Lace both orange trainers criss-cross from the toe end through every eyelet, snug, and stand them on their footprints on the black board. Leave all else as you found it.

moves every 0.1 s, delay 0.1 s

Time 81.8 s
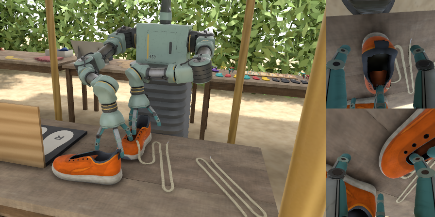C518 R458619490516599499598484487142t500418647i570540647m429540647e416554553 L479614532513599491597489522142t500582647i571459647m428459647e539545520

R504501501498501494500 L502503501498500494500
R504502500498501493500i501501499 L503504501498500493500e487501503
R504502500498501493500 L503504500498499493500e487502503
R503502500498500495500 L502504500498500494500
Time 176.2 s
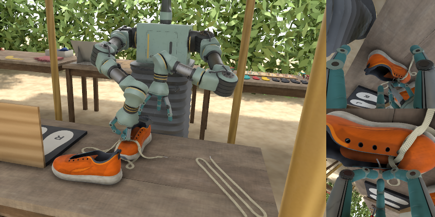C518 R460617511473590534441512420013t500485633i512507632m488507633e435538543 L495600539492600497578505438142t500581647i571459646m429459646e565558524

R499489498
R498487498i499500500
R495479500i497499500
R492471501
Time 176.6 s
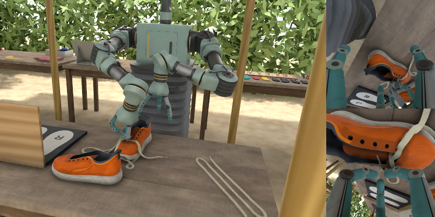C518 R459614510472590534441512420016t500485633i516508633m487507633e435536543 L495600539492600497578505438142t500581647i571459646m429459646e565558524

R489465502
R489465502
R492475502
hold
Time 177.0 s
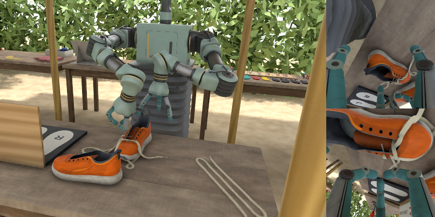C518 R457604510472590534442512420014t500485633i513507633m487507633e431529543 L495600539492600497578505438142t500581647i571459646m429459646e565558524

hold
hold
Rt500496500i504502500m496502500
Rt500488500i511506500m489507500
Rt500483503i518510505m482510505
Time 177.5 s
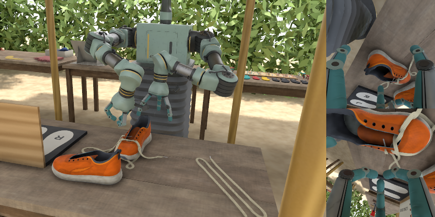C518 R456601510472590534441512420016t500484633i514508632m487508633e430526543 L495600539492600497578505438142t500581647i571459646m429459646e565558524

Rt500482509i518511512m482511512
Rt500475513i522513512m478513512
Rt500473510i523514508m476514508
Rt500471504i525515503m475514503
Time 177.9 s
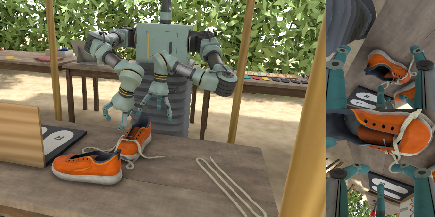C518 R456601510472590534441512420065t500460642i535520643m465520644e430526543 L495600539492600497578505438142t500581647i571459646m429459646e565558524

Rt500473501i525514501m476514501
Rt500478500i520512500m480512500
hold
R499498503500499500500t500494499 L501499499
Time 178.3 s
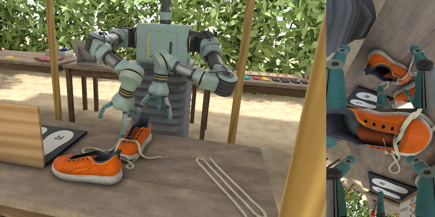C518 R456601510472590534441512420136t500424647i566538647m434538647e430526543 L495600539492600497578505438142t500581647i571459646m429459646e565558524

R493497511501491497500t500497499 L510499485501499501500
R487495522502482494500t500499499 L521499467502498503500
R484494531502474491500e456501512 L528499451503497504500
R487493537502471491500e457504513 L527499444503497505500
